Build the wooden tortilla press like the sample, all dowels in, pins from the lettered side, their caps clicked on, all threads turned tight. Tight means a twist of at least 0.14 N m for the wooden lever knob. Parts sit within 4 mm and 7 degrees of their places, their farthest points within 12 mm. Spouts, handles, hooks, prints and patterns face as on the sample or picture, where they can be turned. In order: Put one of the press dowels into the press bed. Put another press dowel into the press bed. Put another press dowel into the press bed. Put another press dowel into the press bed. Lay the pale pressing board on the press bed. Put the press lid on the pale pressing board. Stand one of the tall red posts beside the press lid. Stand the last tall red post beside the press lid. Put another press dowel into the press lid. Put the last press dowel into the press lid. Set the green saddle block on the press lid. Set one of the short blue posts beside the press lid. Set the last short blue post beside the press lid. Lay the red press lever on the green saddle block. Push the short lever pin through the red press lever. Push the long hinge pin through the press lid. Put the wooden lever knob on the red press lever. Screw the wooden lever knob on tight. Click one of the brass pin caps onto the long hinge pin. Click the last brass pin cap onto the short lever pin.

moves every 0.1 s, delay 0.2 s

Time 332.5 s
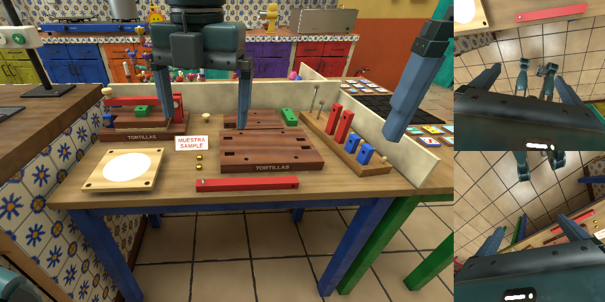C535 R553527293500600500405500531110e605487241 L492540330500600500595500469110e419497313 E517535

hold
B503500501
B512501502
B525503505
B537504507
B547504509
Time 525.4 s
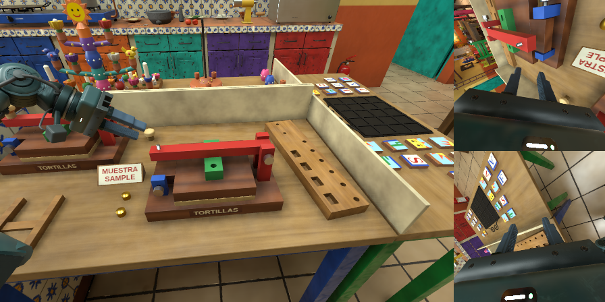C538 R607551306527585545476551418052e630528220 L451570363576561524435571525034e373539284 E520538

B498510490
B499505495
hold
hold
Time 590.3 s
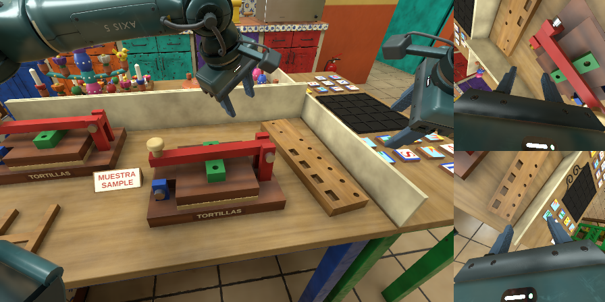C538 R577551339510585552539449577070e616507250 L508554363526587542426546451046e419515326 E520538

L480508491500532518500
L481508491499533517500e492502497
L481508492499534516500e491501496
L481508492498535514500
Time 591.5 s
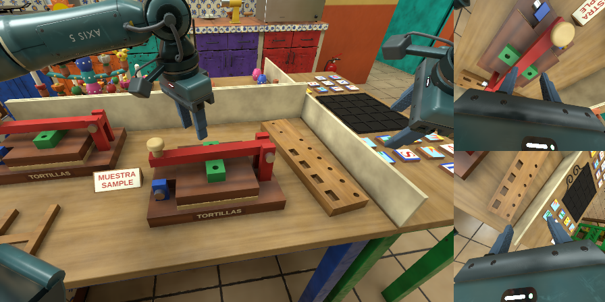C538 R577551339510585552539449577070e616507250 L482565352506599510446495584046e408522322 E520538

L489516496496520504500
L494514498498511502500
L498509499
L500504500500501500500
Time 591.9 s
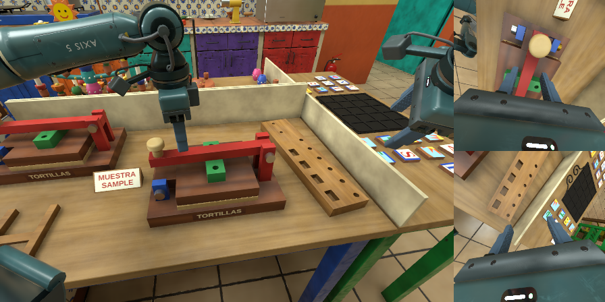C538 R577551339510585552539449577070e616507250 L476571349501600501481499598046e405525322 E520538

hold
hold
hold
hold
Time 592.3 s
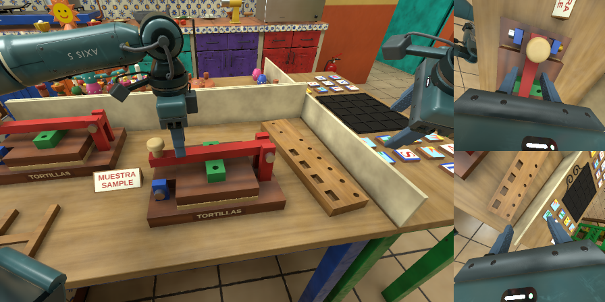C538 R577551339510585552539449577070e616507250 L476572349501600501483499599046e405526322 E520538

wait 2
L500510500
L499519500
L499518500
L500511501
L500505500
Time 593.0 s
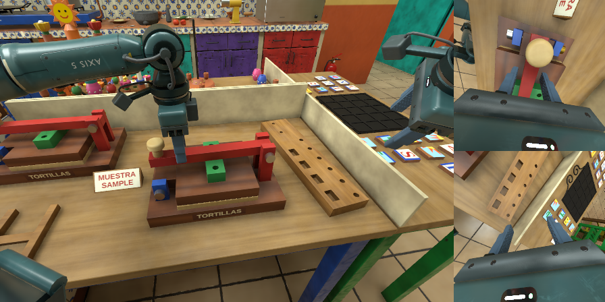C538 R577551339510585552539449577070e616507250 L476578349501600501483499599046e405528322 E520538

hold
L500500500
L500500500501500500460
L500500500501500500460
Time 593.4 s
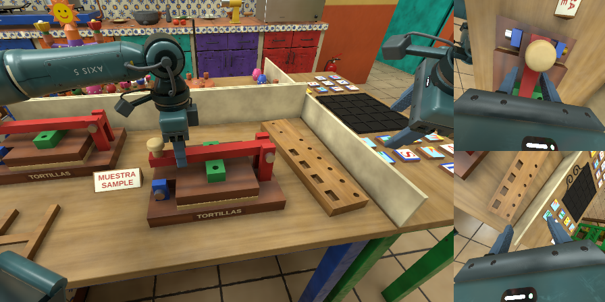C538 R577551339510585552539449577070e616507250 L476579349501600501483499599046e405528322 E520538

L500499500500500500460
L500500500500500500466
L500500500
hold
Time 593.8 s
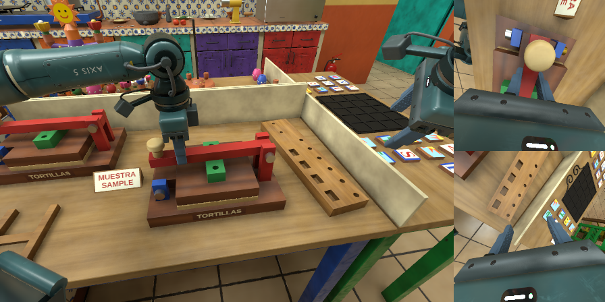C538 R577551339510585552539449577070e616507250 L476579349501600502483498599028e405528322 E520538

L500500501
L500500502500502500500
L500500503500503500500
L500500502
L500500501
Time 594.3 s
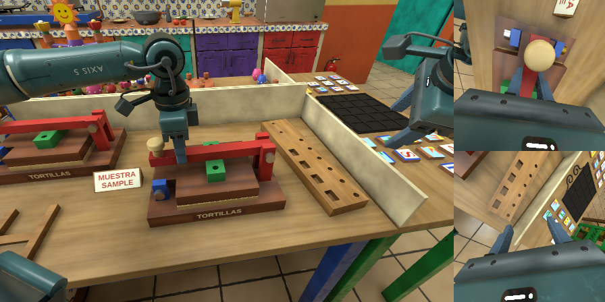C538 R577551339510585552539449577070e616507250 L476579350501600502485498599027e405528322 E520538

hold
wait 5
L500500500500500500515
hold
hold
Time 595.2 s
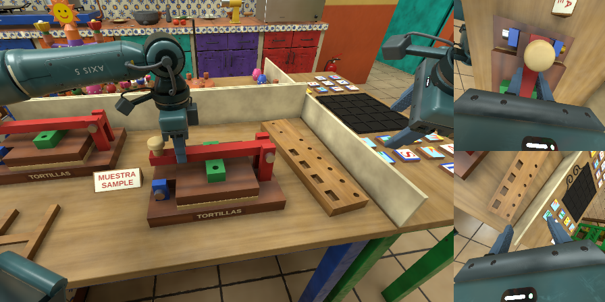C538 R577551339510585552539449577070e616507250 L476579350501600502486498599028e405528322 E520538

hold
L500499500
L500490500
L500481500501500499500
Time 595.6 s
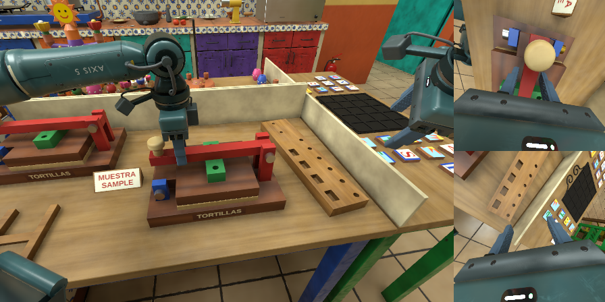C538 R577551339510585552539449577070e616507250 L476579350501600502486498599042e405528322 E520538

L496474503507502499500
L491470509514503498528
L487466515522504497500e480492482
L484464518528506496500
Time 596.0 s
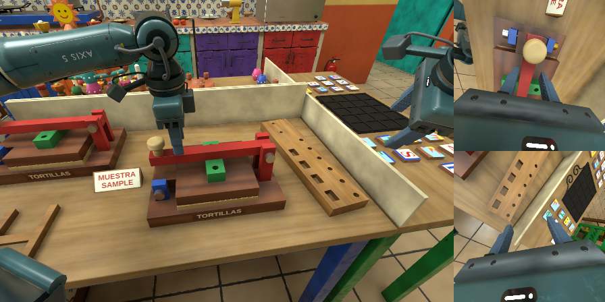C538 R577551339510585552539449577070e616507250 L474568352503599513488488599048e402526320 E520538

R500499500 L486468515526505497500
L489477512519504498500
L494486508511502499500
L497493504506501500500
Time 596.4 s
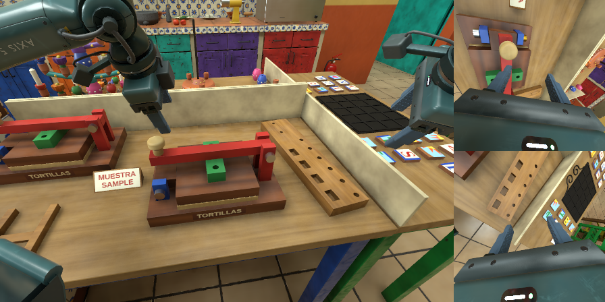C538 R577551339510585552539449577070e616507250 L468555359510588547494454588070e393526311 E520538

hold
hold
L500500500
hold
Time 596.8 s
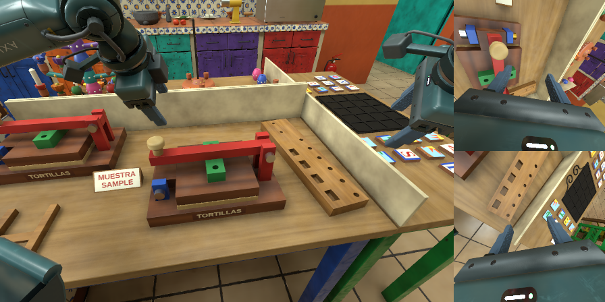C538 R577551339510585552539449577070e616507250 L467553360511585551494449586070e392526310 E520538

hold
hold
hold
hold
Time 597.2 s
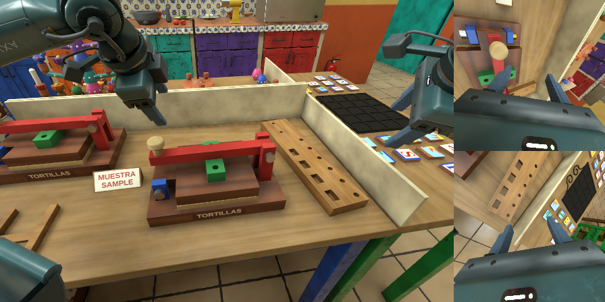C538 R577551339510585552539449577070e616507250 L467553360511585551494449586070e392526310 E520538

hold
hold
hold
hold
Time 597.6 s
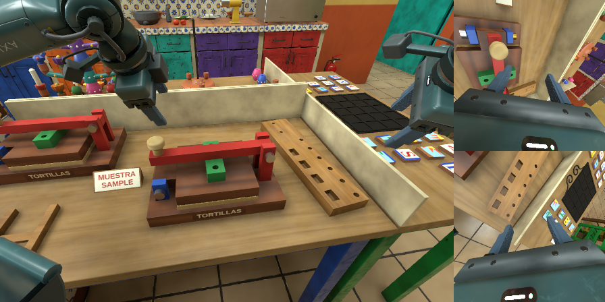C538 R577551339510585552539449577070e616507250 L467553360511585551494449586070e392526310 E520538

done
